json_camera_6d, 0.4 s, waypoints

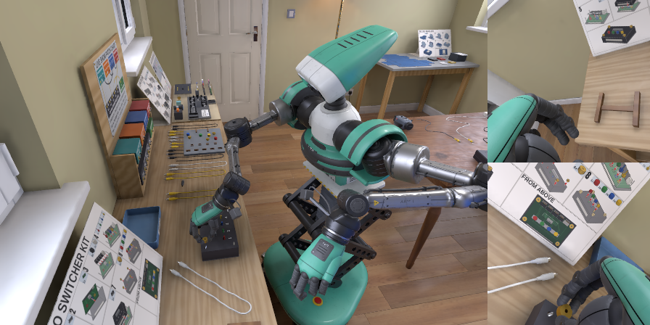R -122 243 949, -1 85 53, -98 9 -15, 8, tips 15 36 124, 23 58 125, 5 58 125, -10 43 56, -22 41 51. L 143 282 682, -1 85 53, 71 -37 60, 25, tips 15 -27 124, 24 -67 125, 6 -67 125, -10 -40 66, -22 -39 59. Base. Camera 805, 1 -84 -54
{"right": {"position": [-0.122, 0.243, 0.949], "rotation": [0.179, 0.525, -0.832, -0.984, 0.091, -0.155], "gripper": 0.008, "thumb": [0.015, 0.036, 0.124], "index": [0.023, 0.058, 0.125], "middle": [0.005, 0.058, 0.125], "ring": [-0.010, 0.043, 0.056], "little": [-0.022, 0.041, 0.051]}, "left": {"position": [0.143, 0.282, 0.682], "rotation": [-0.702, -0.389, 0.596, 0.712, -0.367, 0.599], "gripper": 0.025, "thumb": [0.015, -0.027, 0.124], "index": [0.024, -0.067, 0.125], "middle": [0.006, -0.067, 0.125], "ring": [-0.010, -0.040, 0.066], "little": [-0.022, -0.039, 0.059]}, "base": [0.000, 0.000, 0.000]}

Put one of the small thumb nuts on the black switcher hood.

{"right": {"position": [-0.120, 0.256, 0.951], "rotation": [0.180, 0.520, -0.835, -0.984, 0.086, -0.158], "gripper": 0.000, "thumb": [0.017, 0.055, 0.117], "index": [0.021, 0.047, 0.120], "middle": [0.005, 0.049, 0.121], "ring": [-0.010, 0.044, 0.055], "little": [-0.021, 0.041, 0.051]}, "left": {"position": [0.143, 0.282, 0.682], "rotation": [-0.702, -0.389, 0.596, 0.712, -0.367, 0.599], "gripper": 0.025, "thumb": [0.015, -0.026, 0.125], "index": [0.024, -0.067, 0.125], "middle": [0.006, -0.067, 0.125], "ring": [-0.010, -0.040, 0.066], "little": [-0.021, -0.039, 0.059]}, "base": [0.000, 0.000, 0.000]}
